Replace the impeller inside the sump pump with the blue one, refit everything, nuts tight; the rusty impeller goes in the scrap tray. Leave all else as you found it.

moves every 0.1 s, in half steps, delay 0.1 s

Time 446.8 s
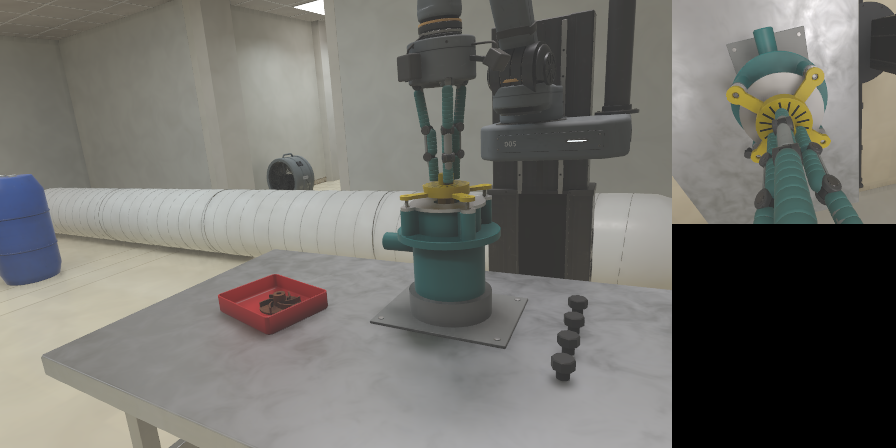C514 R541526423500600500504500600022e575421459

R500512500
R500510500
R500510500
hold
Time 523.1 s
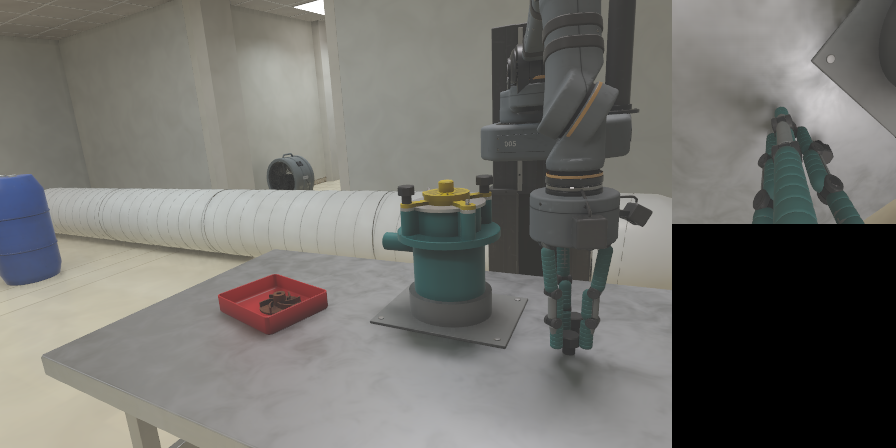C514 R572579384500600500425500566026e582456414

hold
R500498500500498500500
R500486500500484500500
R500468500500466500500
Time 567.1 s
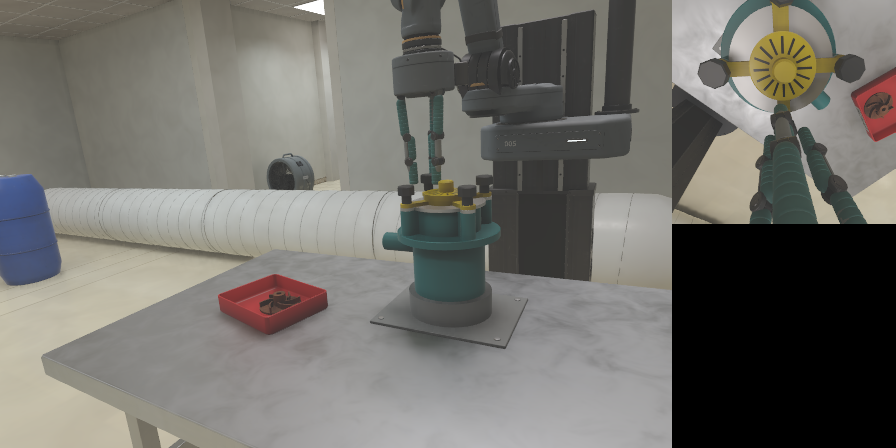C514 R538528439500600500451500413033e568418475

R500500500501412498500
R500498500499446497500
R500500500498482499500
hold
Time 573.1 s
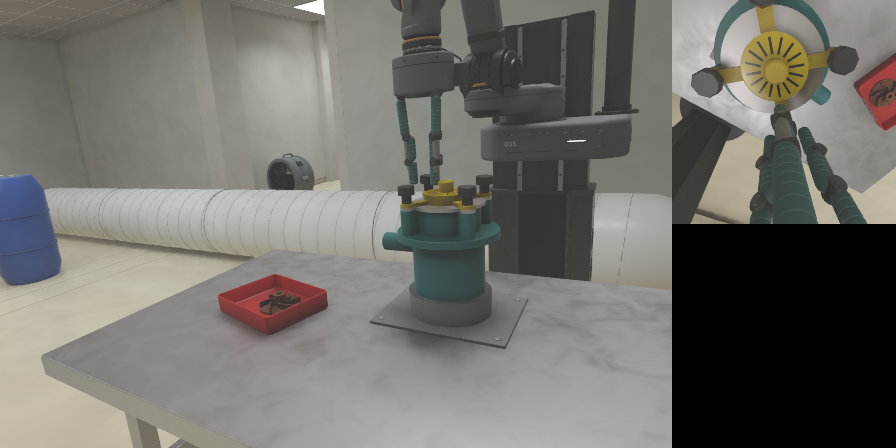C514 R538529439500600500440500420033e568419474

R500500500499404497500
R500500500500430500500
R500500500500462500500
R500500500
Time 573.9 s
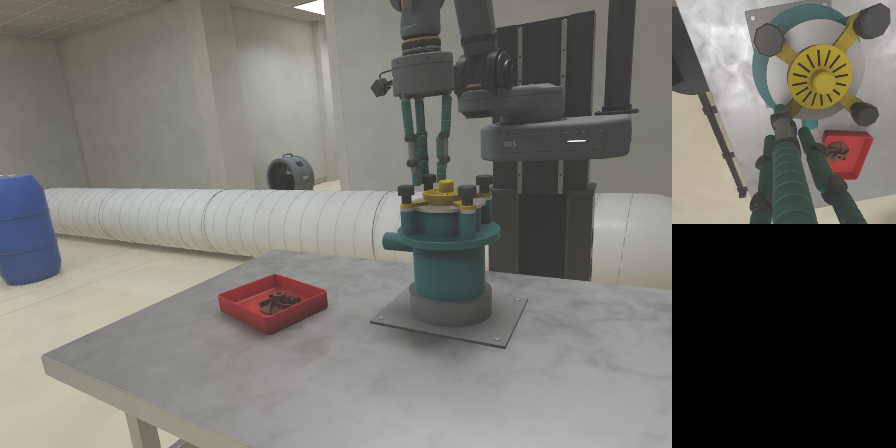C514 R538529439500600500501500400033e566419476

R500500500500558500500
R500500500500598500500
R500500500502614501500
R500500500502618501500
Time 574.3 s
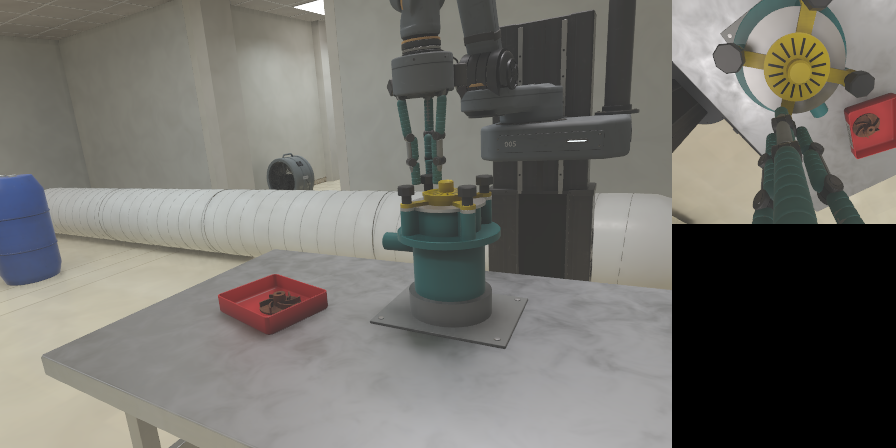C514 R538529439500600500451500413026e567419475

R500500500502618501500
R500500500502616501500
R500500500502616501500
R500500500502616501500
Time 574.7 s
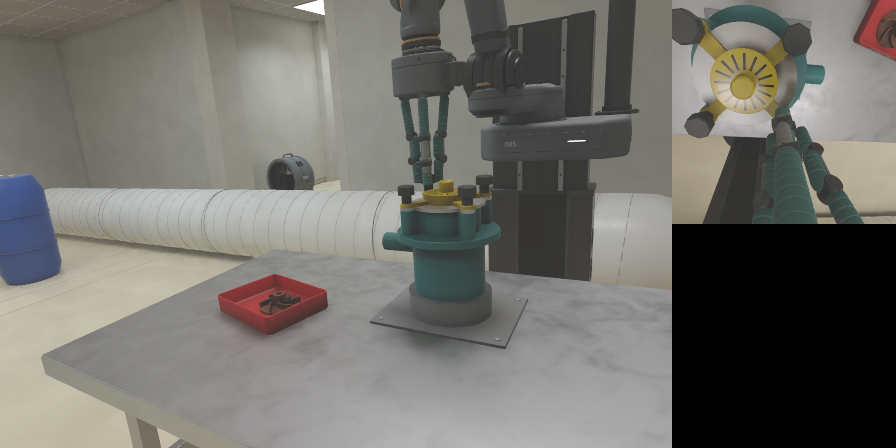C514 R538529439500600500401500484025e569419473

R500500500502616501500
R500500500502618501500
R500500500502618501500
R500500500502618501500
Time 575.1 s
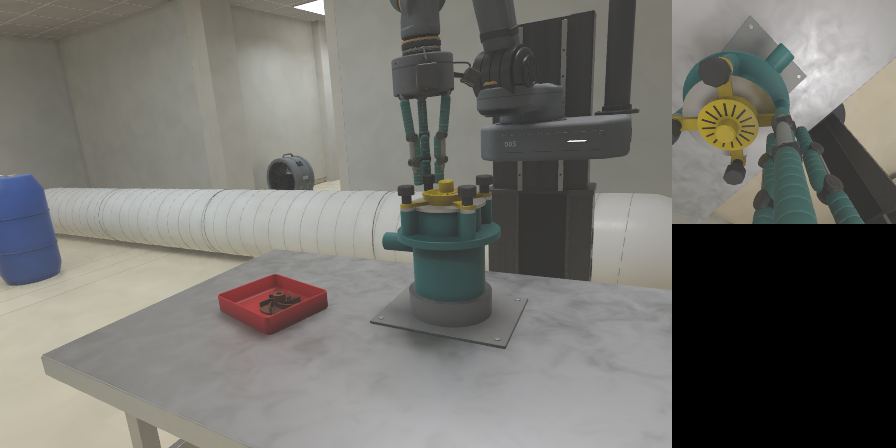C514 R538529439500600499425501566025e572418471

R500500500502616501500
R500500500502616501500
R500500500503616499500
R500500500503618499500
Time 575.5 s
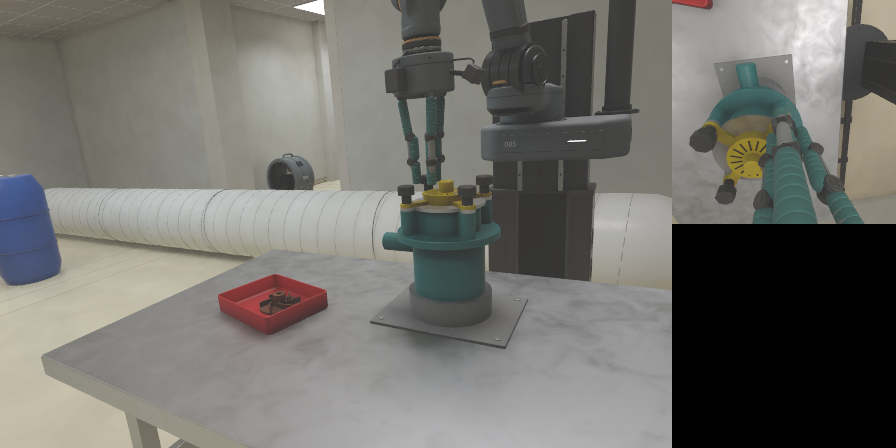C514 R538529439500600499504501600025e574419468

R500500500502618501500
R500500500502616501500
R500500500503616499500
R500500500503616499500
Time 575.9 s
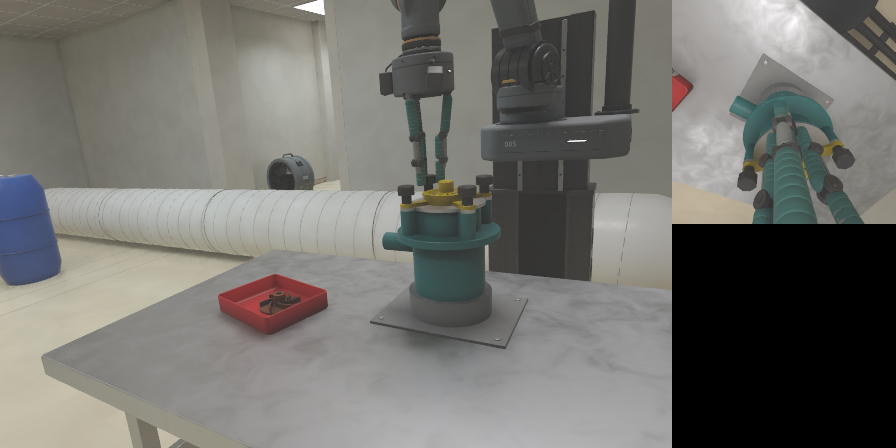C514 R538529439500600499580500560025e577419466

R500500500503616499500
R502500501503614499500
R502500501503596499500
R502500501503570499500
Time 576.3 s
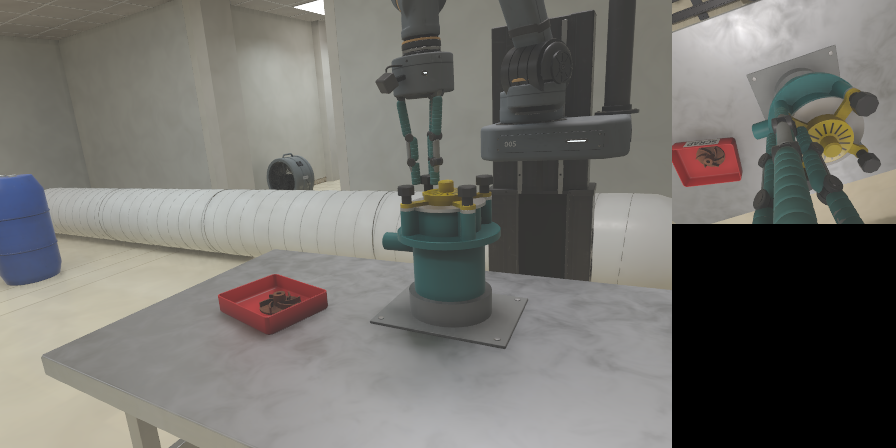C514 R537529439500600499598500479025e578420464

R502500501503538499500
R502500501503512499500
R502500501503502499500
hold
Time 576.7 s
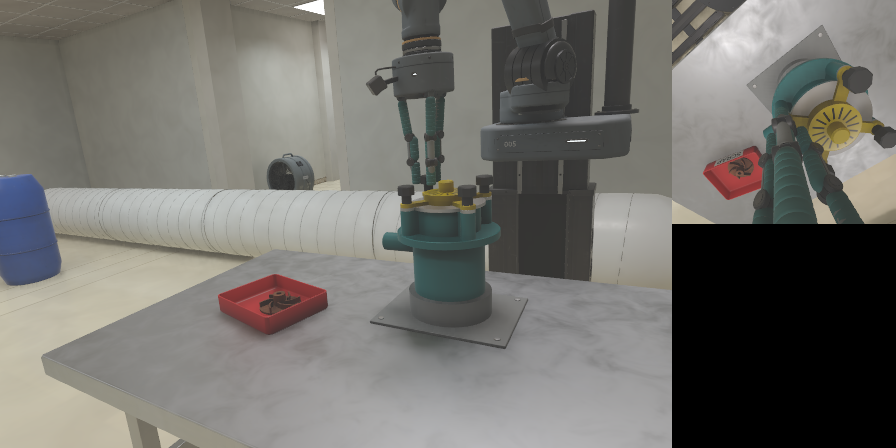C514 R537529439500600499590500455025e579420463

hold
R502500501503494499510
R502500501503480499508
R502500501503440499500
R498500499500402500500
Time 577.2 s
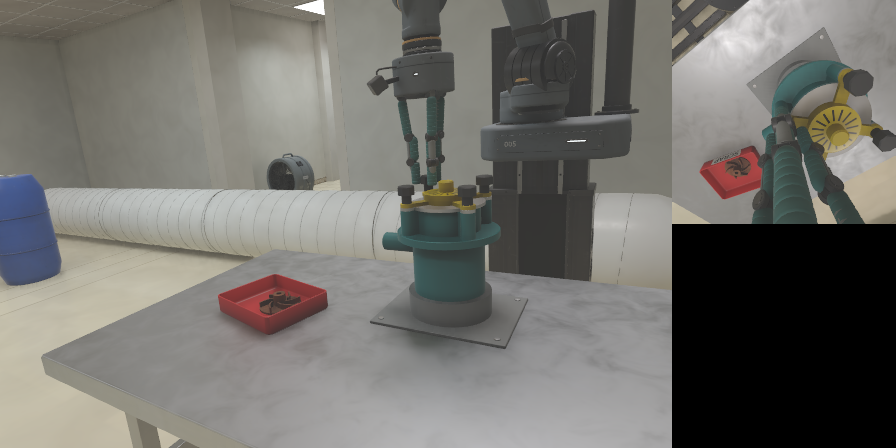C514 R538529439500600500592500461030e579420463

R498500499500386500500
R500500500500384500500
R500500500498382499500
R500500500499384497500
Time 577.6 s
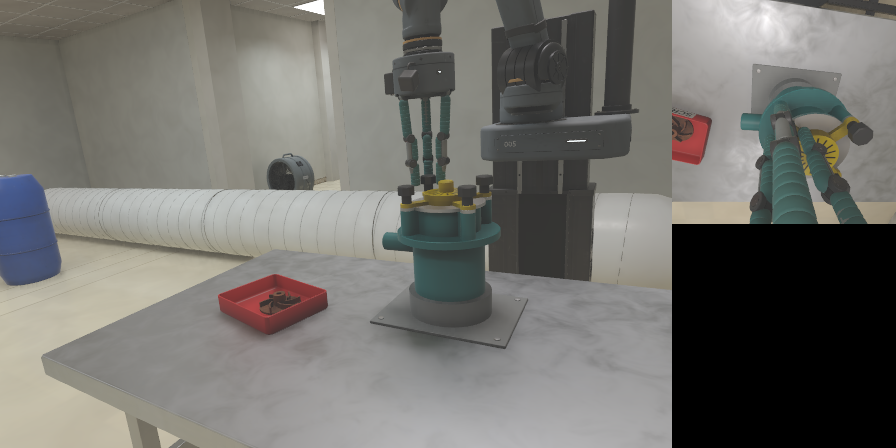C514 R538529439499600500592500540033e578420464

R497500501498384499500
R500500500498382499500
R500500500500382500500
R500500500500384500500
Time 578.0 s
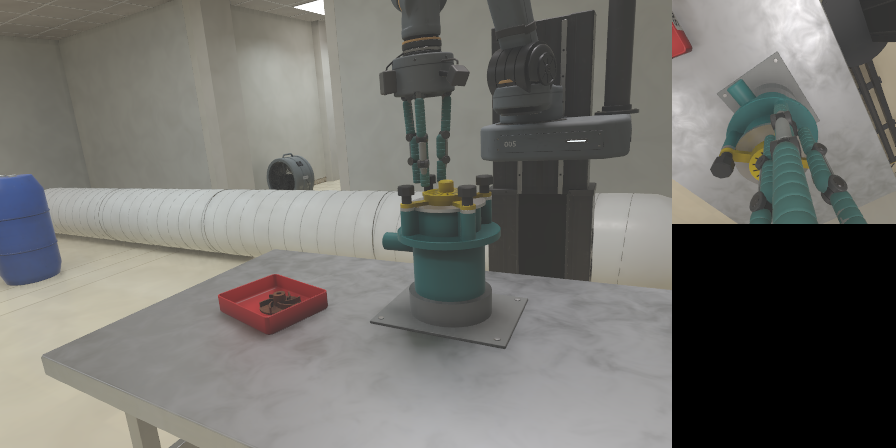C514 R538529439500600500527500596033e576419467

R500500500499384497500
R499500502499382497500
R499500502498382499500
R500500500498382499500
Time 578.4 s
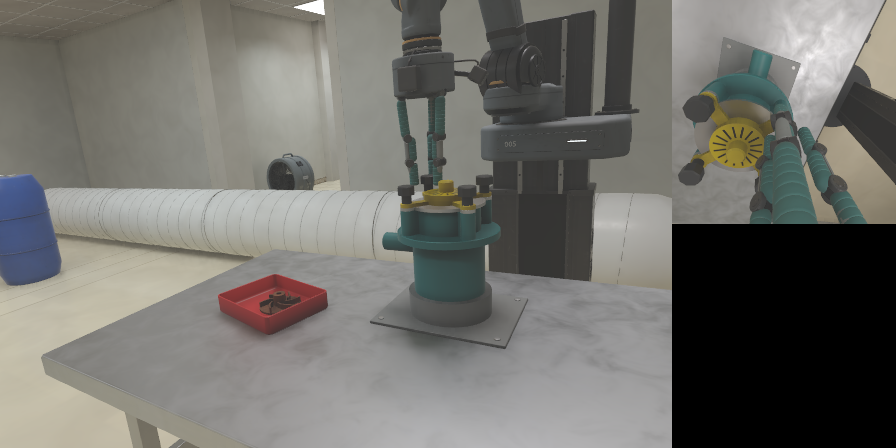C514 R538529439500600500443500582033e573419469

R500500500500384500500
R500500500500384500500
R500500500499382497500
R500500500499384497500
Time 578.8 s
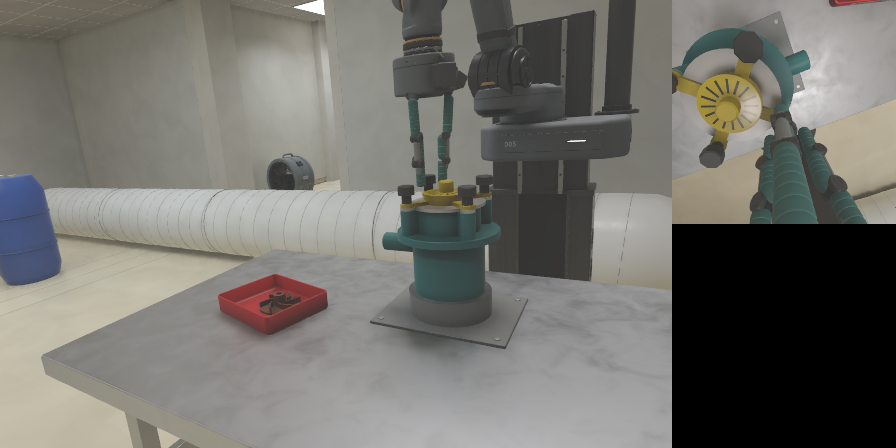C514 R538529439499600500400499507033e571418472

R498500499498384499500
R498500499500382500500
R500500500500384500500
R500500500498388499500
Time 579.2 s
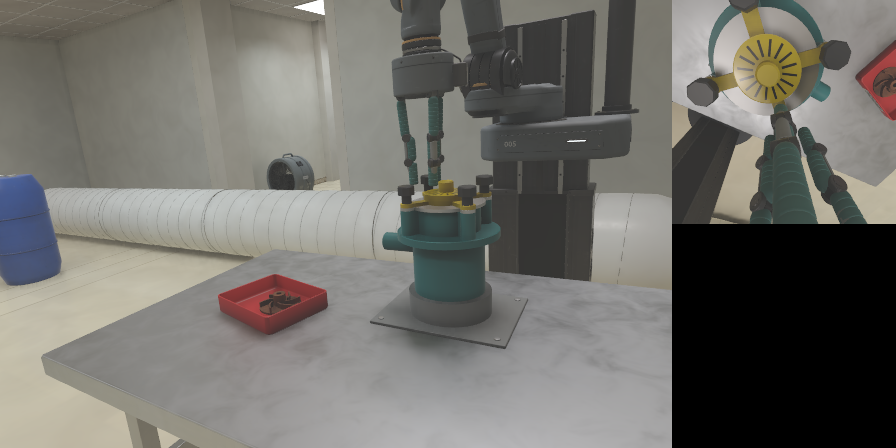C514 R538529439500600500432500427033e568419474

R500500500498406499500
R500500500500430500500
R500500500500460500500
hold
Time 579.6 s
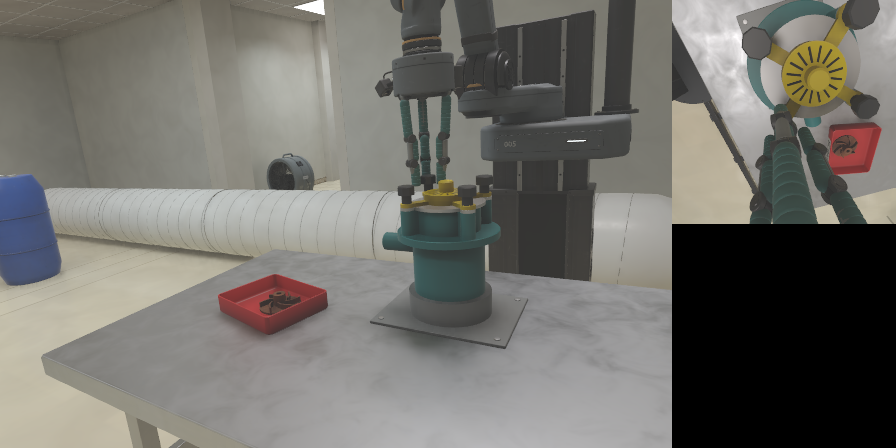C514 R538529439500600500496500400033e566419476

hold
hold
R500500500500508500483
R500500500500520500500
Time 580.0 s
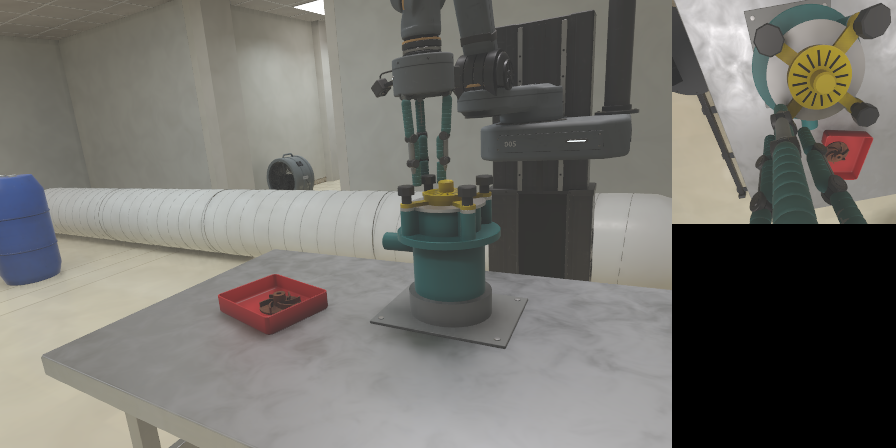C514 R538529439500600500502500400033e566419477

R500500500500558500500
R500500500502596501500
R498500499502616501500
R500500500500618500500
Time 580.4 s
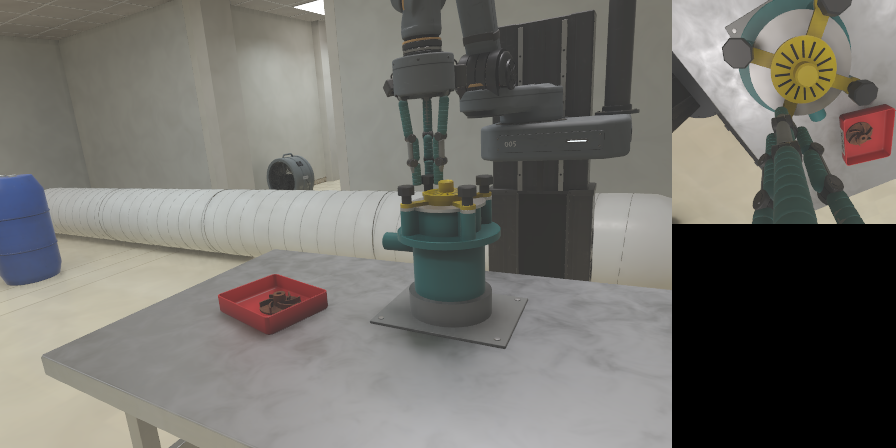C514 R538529439500600500460500408026e567419475

R499500502500618500500
R499500502502616501500
R500500500502618501500
R500500500502616501500
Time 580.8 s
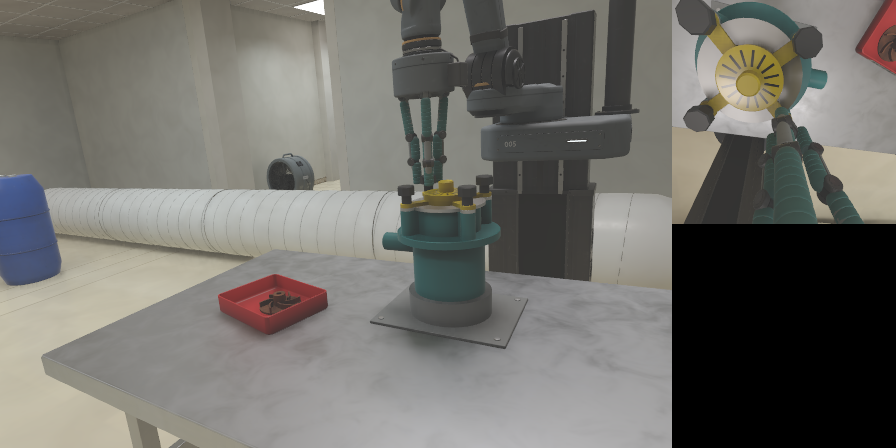C514 R538529439500600500404500473025e569419473

R500500500502616501500
R500500500502616501500
R500500500502618501500
R502500501502618501500
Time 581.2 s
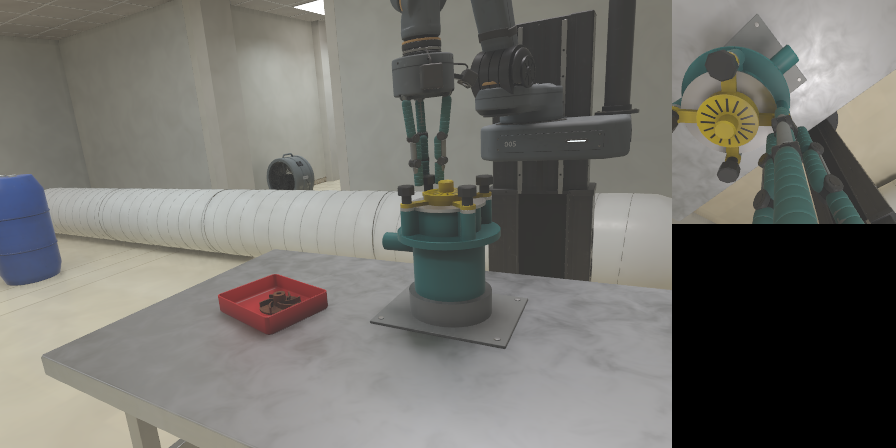C514 R538529439500600500418500558025e572419471

R502500501502618501500
R502500501502616501500
R502500501502616501500
R501500498503618499500
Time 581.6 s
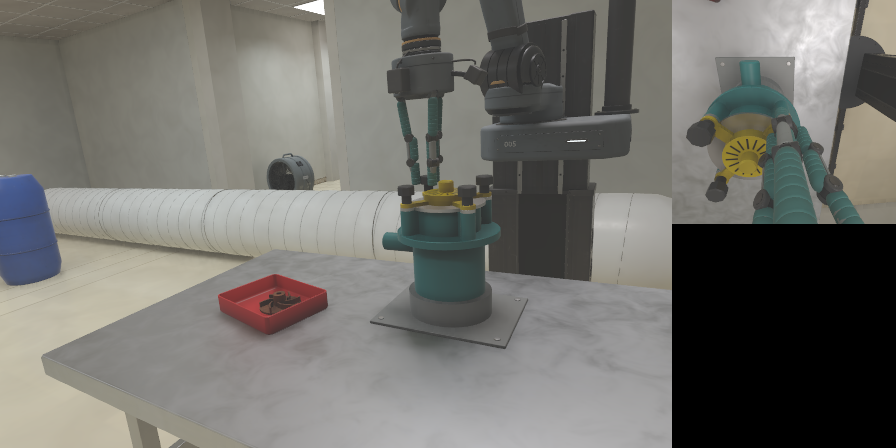C514 R537529439500600500493500600025e574419468

R501500498503618499500
R501500498502616501500
R501500498502616501500
R501500498502618501500
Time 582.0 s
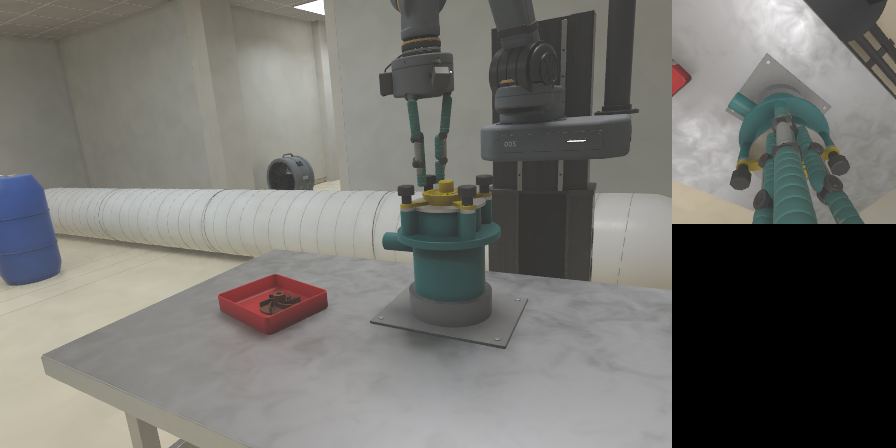C514 R538529440500600500573500568025e576419466

R501500498502618501500
R501500498503612499500
R501500498503594499500
R501500498503570499500
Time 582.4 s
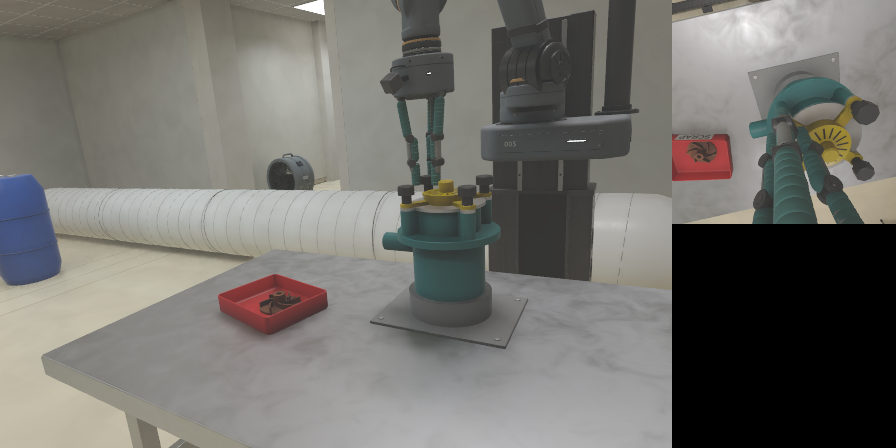C514 R538529440500600499599500487025e578420464

R501500498502540501500
hold
hold
hold
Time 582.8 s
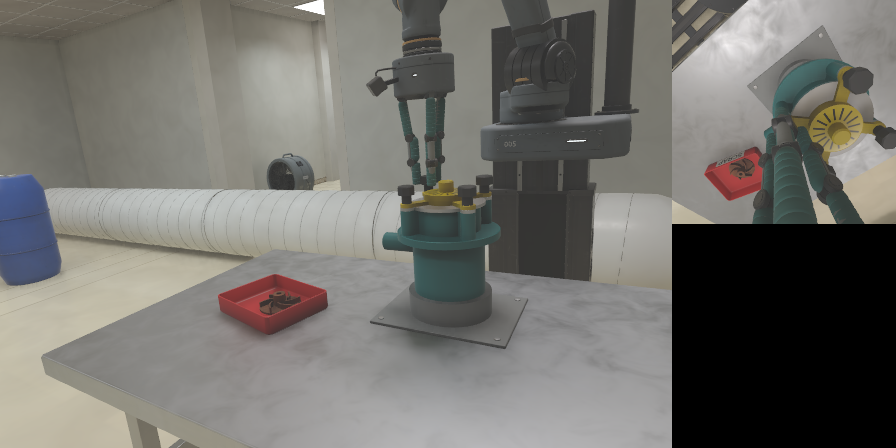C514 R538529440500600500589500455025e579420463

R500500500501492498510
R500500500501478498508
R500500500500442500500
R500500500500404500500
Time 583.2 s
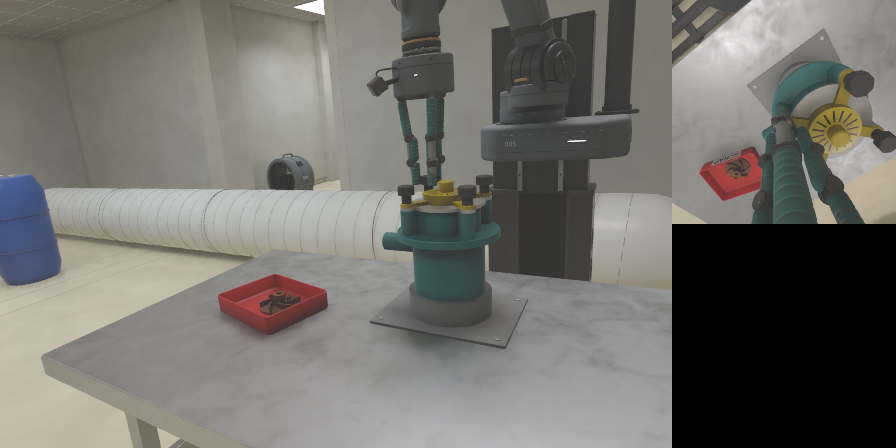C514 R538529439500600500592500462030e579420463

R500500500500386500500
R498500499500382500500
R498500499498382499500
R500500500498382499500
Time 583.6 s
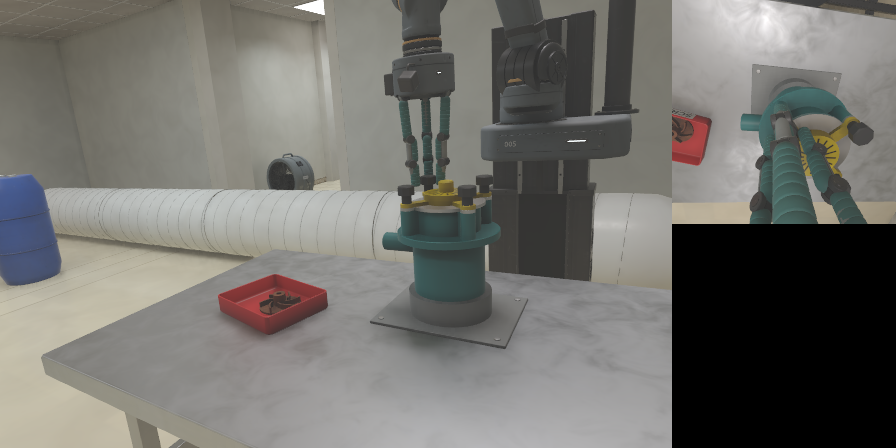C514 R538529439500600500592500539033e577420464

R499500502498384499500
R499500502498384499500
R500500500500384500500
R500500500500382500500
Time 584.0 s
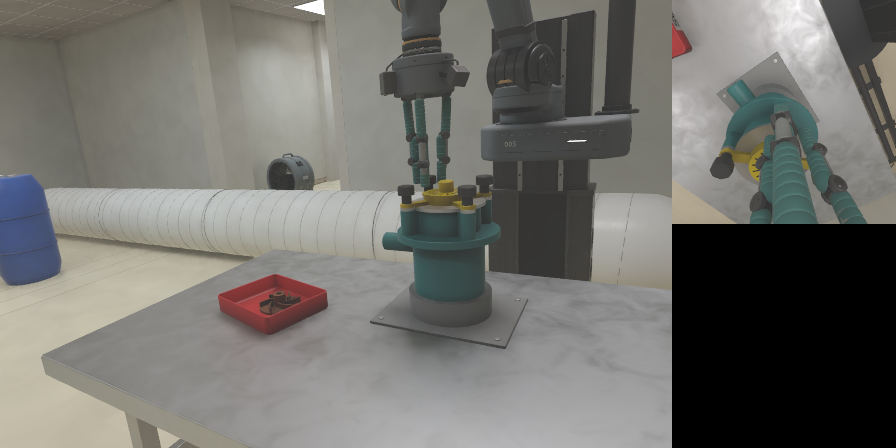C514 R538529439500600500528500596033e575419467

R500500500499382497500
R500500500499384497500
R500500500498384499500
R500500500498382499500
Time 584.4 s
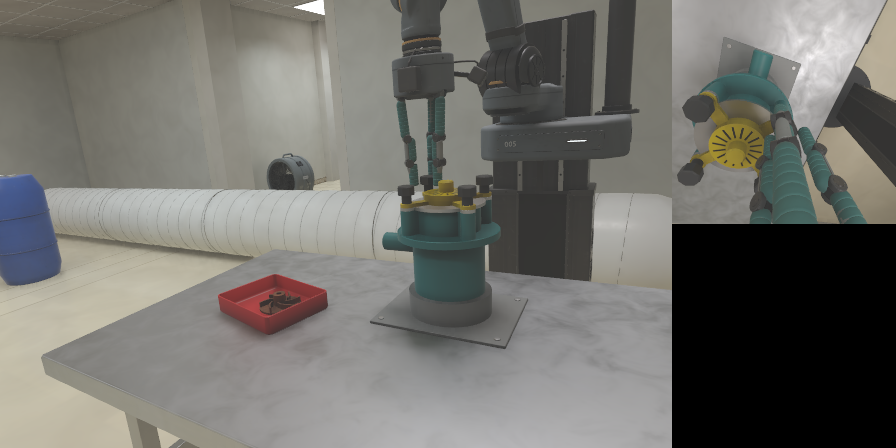C514 R538529439500600500442500582033e573419469

R500500500500382500500
R500500500500384500500
R500500500499384497500
R499500502499384497500
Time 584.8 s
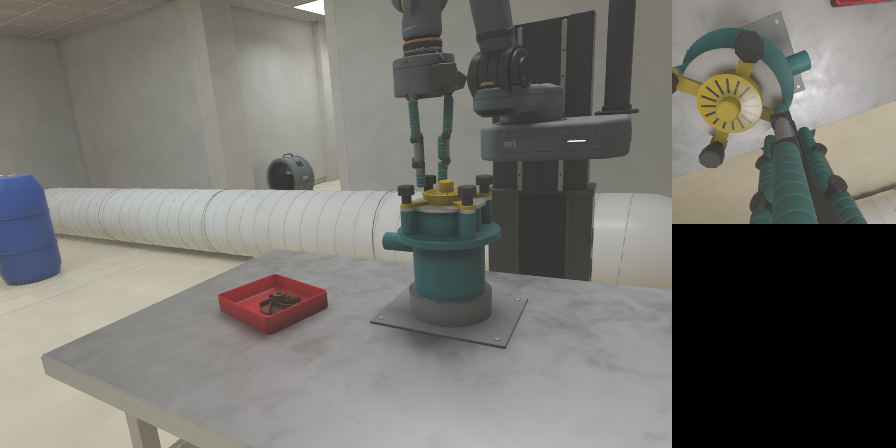C514 R538529439499600500400499506033e571418472

R497500501498382499500
R498500499500382500500
R501500498500382500500
R500500500498386499500
